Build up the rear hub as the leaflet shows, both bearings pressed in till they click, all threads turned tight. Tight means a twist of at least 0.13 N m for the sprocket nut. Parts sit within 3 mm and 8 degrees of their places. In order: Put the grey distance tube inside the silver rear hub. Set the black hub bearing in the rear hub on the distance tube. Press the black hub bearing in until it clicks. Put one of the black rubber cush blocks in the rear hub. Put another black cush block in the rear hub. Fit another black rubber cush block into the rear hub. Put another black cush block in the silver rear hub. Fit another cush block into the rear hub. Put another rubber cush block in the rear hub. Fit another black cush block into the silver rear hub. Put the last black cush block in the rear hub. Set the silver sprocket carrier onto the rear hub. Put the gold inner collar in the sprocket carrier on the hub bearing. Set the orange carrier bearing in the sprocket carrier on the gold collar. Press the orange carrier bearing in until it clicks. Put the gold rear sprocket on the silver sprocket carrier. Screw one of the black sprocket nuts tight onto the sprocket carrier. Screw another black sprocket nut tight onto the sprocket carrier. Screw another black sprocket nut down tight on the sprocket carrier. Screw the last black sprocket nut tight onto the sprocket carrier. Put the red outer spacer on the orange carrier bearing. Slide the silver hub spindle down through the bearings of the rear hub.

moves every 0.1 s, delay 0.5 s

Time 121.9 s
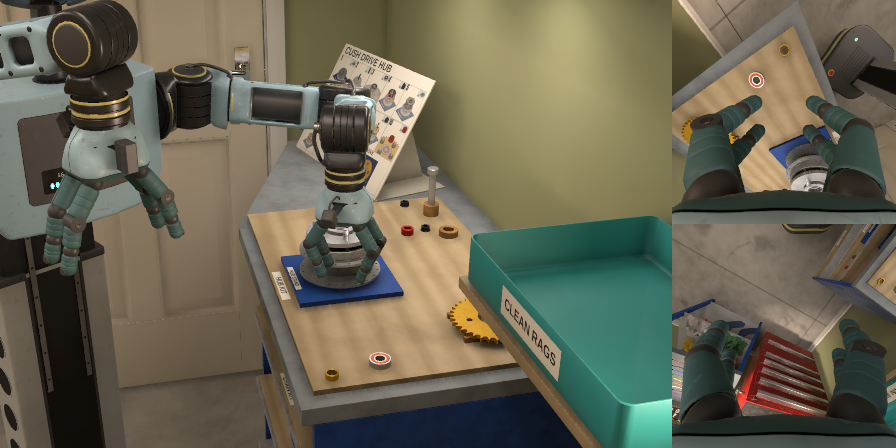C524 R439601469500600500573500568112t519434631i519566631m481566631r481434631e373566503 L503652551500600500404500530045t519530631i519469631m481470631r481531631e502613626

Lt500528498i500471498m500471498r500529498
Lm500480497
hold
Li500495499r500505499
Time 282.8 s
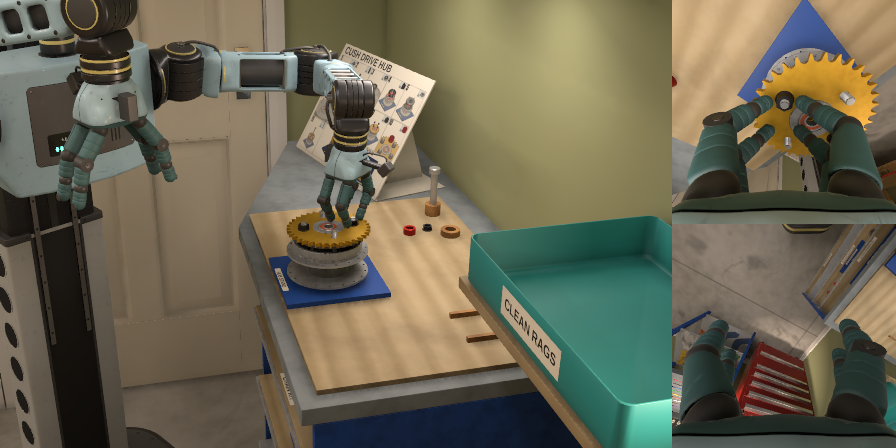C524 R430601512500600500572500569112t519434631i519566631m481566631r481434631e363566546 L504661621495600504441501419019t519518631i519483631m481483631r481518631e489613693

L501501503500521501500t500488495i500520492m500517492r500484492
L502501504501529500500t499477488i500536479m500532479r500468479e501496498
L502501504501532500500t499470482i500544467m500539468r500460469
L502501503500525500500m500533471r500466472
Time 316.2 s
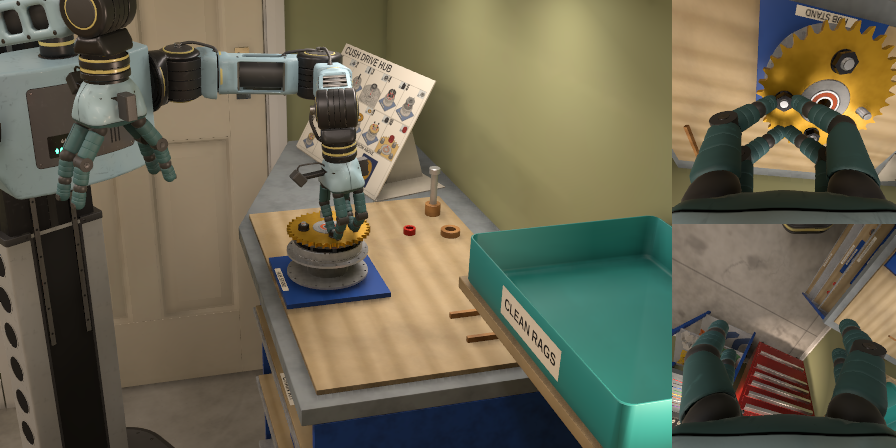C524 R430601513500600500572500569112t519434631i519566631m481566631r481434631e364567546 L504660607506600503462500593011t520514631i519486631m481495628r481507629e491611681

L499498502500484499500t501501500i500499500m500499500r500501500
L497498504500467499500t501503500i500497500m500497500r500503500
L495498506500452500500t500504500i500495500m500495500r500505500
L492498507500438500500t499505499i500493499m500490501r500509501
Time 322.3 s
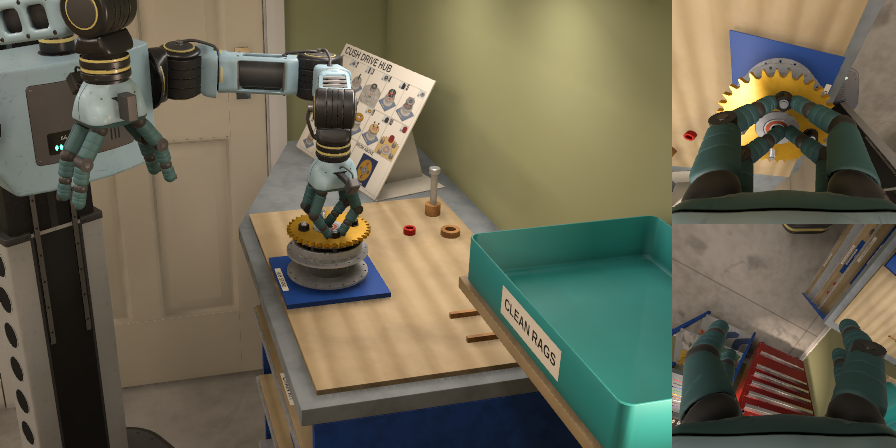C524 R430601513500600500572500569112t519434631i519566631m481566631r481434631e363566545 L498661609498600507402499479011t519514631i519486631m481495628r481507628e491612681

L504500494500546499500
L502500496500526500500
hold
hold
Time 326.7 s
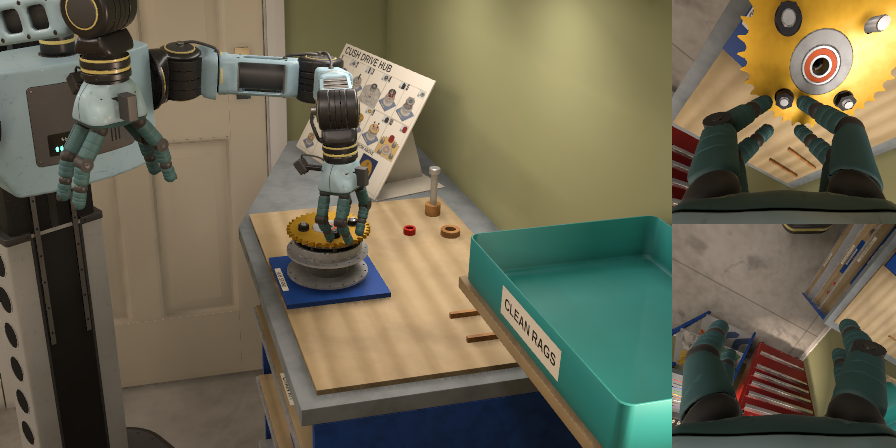C524 R430601512500600500572500569112t519434631i519566631m481566631r481434631e363566546 L504660602506600497548500587023t519520631i519481631m481480631r481520631e491613680

L498501500500506499500t500501500i500506500m500505500r500495500
L497501499500513499500t500501500i500501500m500505500
L496501497500528500500t500495498i500507497m500505498r500495498
L494502496501544500500t500487495i500516493m500514493r500487493
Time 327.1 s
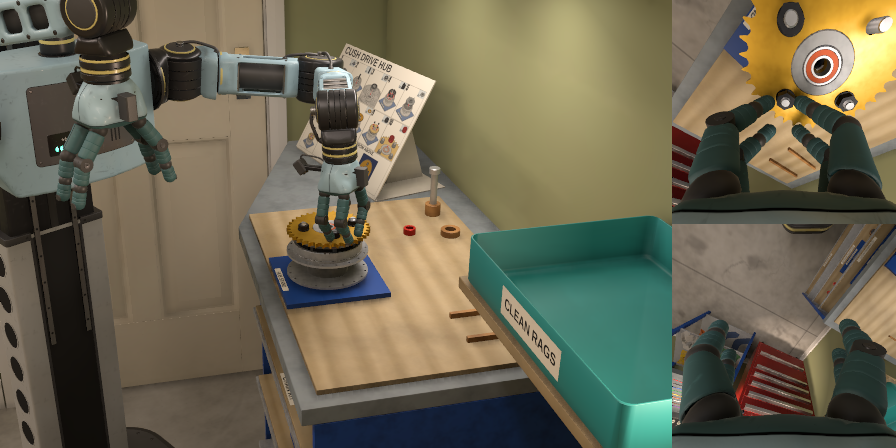C524 R430601512500600500572500569112t519434631i519566631m481566631r481434631e363566546 L503661602506600497548500587017t519517631i519484631m481484631r481516631e491613680

L492501496500559500500t500481492i500524487m500522487r500479488e500499499
L490501496500569500500t500481492i500526486m500520488r500480488e500498499
L488500497500575499500r500482490e500499500
L487500499500578499500e500500500
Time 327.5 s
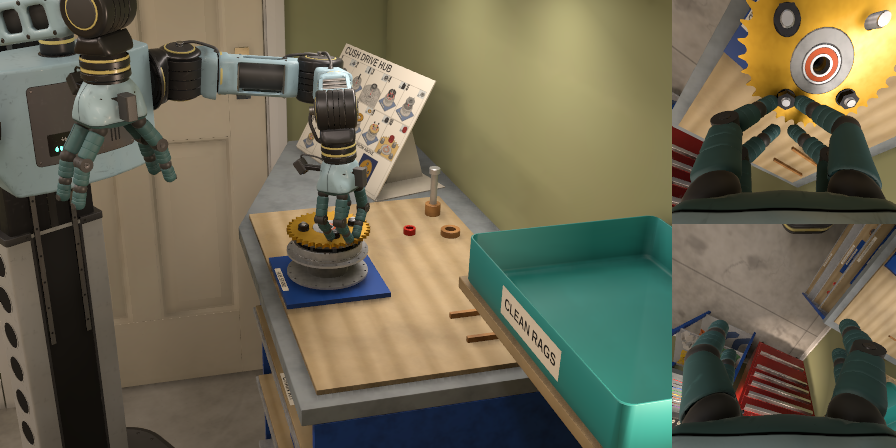C524 R430602512500600500572500569112t519434631i519566631m481566631r481434631e363566546 L503661601506600496558500581014t519517631i519487631m481490631r481511631e491613680

L488500502500579500500
L489500504500580500500
L490500506499580500500
L491500508499580500500
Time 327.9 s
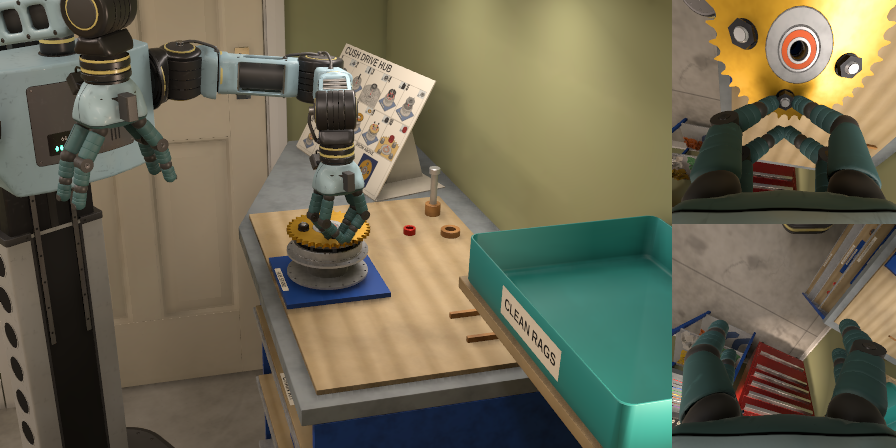C524 R430601512500600500572500569112t519434631i519566631m481566631r481434631e363566545 L500661600502600494596500528011t519515630i519488631m481495628r481506628e491613679

L493501510499580500500
L495501511499580500500
L498501511499580500500e500498502
L500501511499580500500e500497502
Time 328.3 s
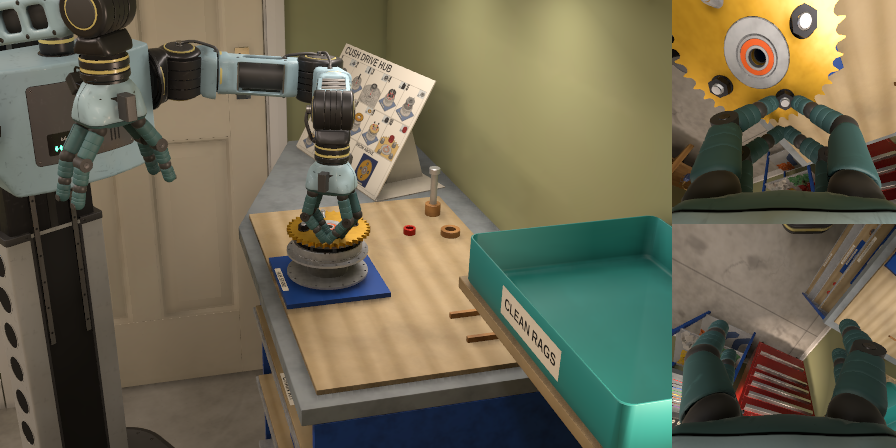C524 R430601512500600500572500569112t519434631i519566631m481566631r481434631e363566545 L496661601496600495585500447011t519514630i519487631m481495628r481506628e491613680

L503501511500580500500e500497502
L505501510500580500500e500498502
L507501509500580500500e500499501
L509500507499580500500e500499501
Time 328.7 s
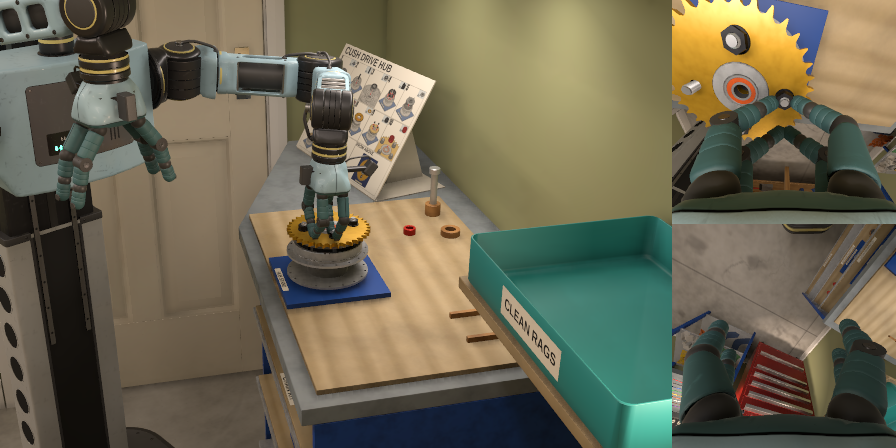C524 R430601513500600500572500569112t519434631i519566631m481566631r481434631e363566546 L494661604493600499516500401011t519514630i519487631m481495628r481506628e491613680

L510500505500580501500e500499501
L511500502500580501500e500499500
L511500500500580500500e500499499
L511500497500580500500e500499499
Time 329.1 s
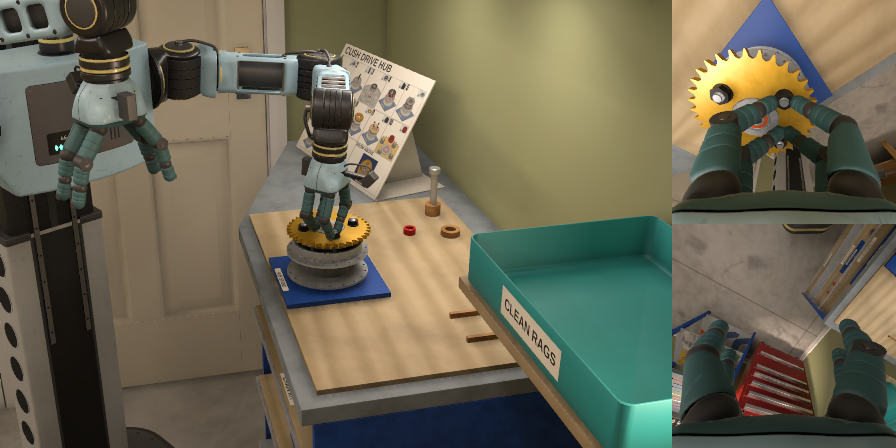C524 R430601513500600500572500569112t519434631i519566631m481566631r481434631e364566546 L495661608495600505437500422011t519514630i519487631m481495628r481506628e491612681

L510500495500580500500e500499498
Re502503500 L509500493500578500500e500498497
L507500492500573500500
L504500492500564500500
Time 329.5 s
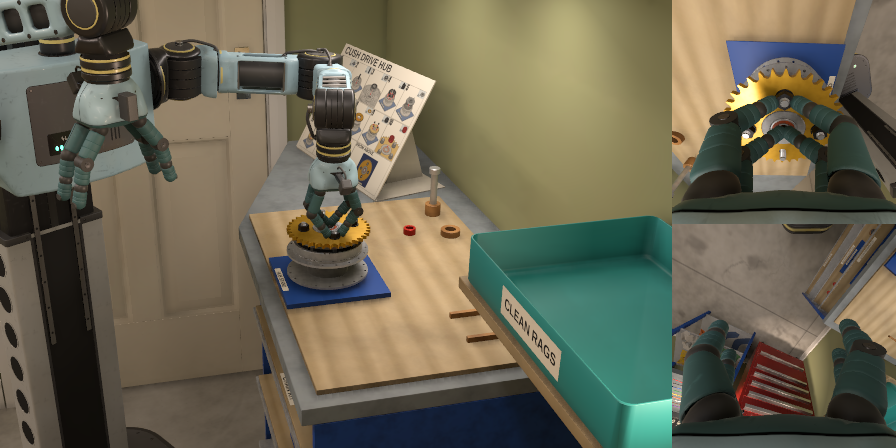C524 R430601513500600500572500569112t519434631i519566631m481566631r481434631e364566546 L499661609500600507400500496011t519514630i519487631m481495628r481506628e491612681

L502500494501545500500
hold
L499500498
hold
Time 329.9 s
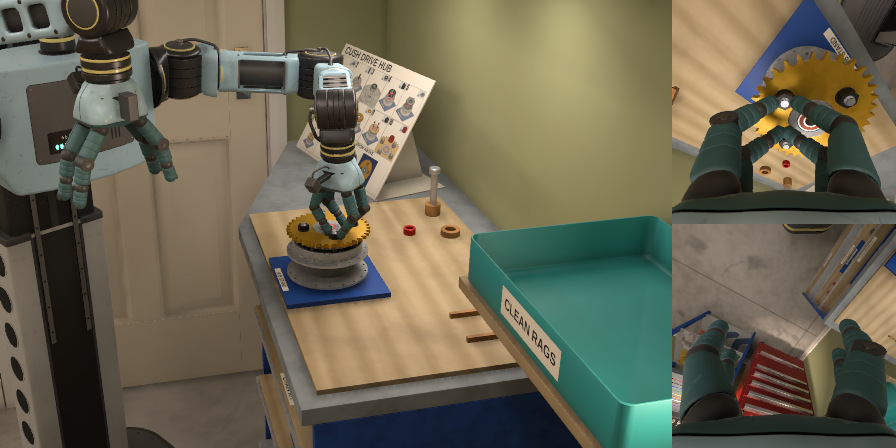C524 R430601513500600500572500569112t519434631i519566631m481566631r481434631e363566545 L503661608505600505429500571011t519514630i519487631m481495628r481506628e491611681

L498500499500502500500
hold
hold
hold
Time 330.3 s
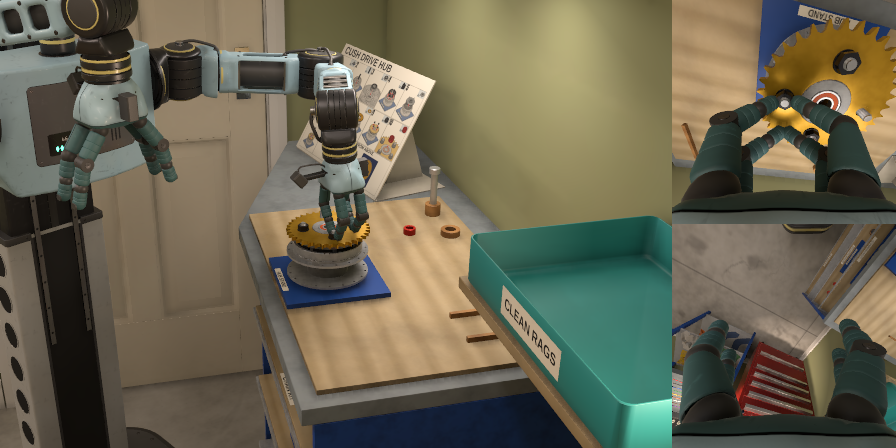C524 R430601512500600500572500569112t519434631i519566631m481566631r481434631e363566545 L504661606506600503461500592011t519514630i519487631m481495628r481506628e491611681

L498499501500493500500t499487495i501521490m500513493r500487493
L497497502500485500500t500496499i500507498m500505498r500495498
L496497504500469500500t500501500i500499500m500499500r500501500
L494497505501455500500t501503500i500497500m500497500r500503500
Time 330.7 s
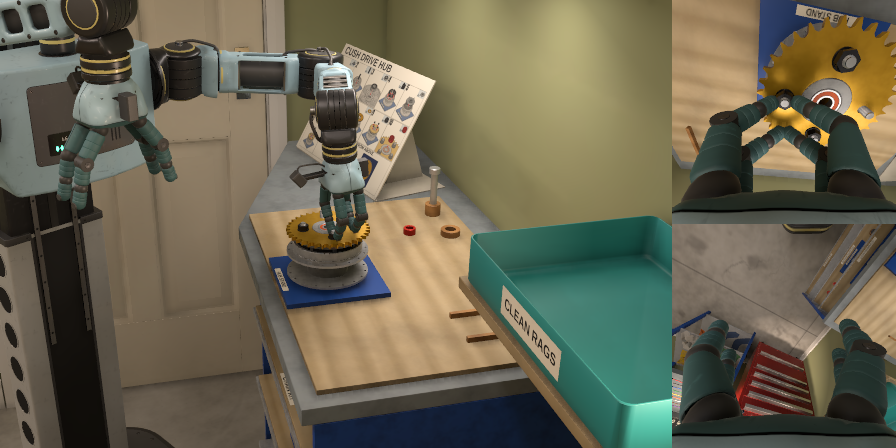C524 R430601513500600500572500569112t519434631i519566631m481566631r481434631e363566545 L504661606506600503462500593011t519514630i519487631m481495628r481506628e491611681

L492498506500441500500t500504500i500496500m500496500r500504500
L491499506500434500500
L490500505500435500500
L491500504500442500500t500499500i500498500m500495501r500504501
L493501503501459500500t500499500m500493502r500506502
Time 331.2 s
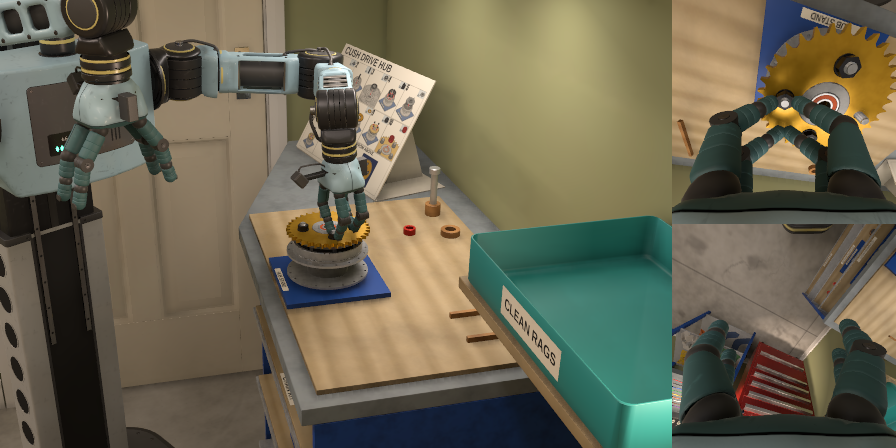C524 R430602512500600500572500569112t519434631i519566631m481566631r481434631e363566545 L503660607505600504440500580015t519517631i519485631m481493628r481507628e491611681

Lt500500499m500492502r500507502
Lt500501500i500499500r500506502
Lm500496501
L499499500500499500500
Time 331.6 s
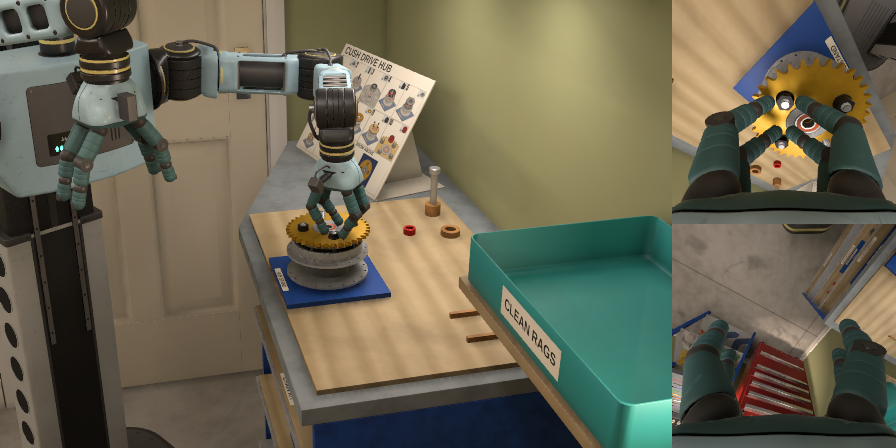C524 R430601512500600500572500569112t519434631i519566631m481566631r481434631e363566545 L501660608502600506405500532021t519519631i519482631m481490628r481510628e491612681

Li500499500
L499500500t500495500i500504500m500504500r500496500
L499501501
L499502501t500495500i500505500
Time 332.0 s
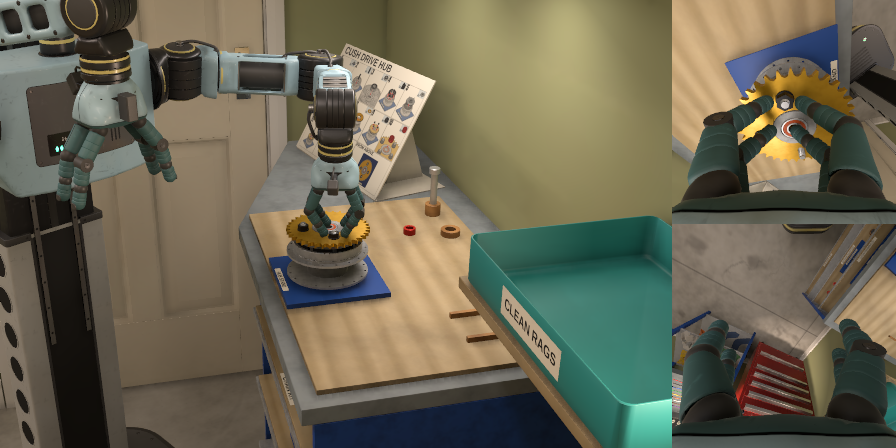C524 R430601512500600500572500569112t519434631i519566631m481566631r481434631e363566545 L499660609500600507400500505021t519519631i519482631m481483630r481517630e491612681

Lt500501500i500505500m500504500r500496500
L499502501t500501500i500505500m500504500r500496500
Li500499500
L499502501500502500500t500493498i500509497m500507497r500492497
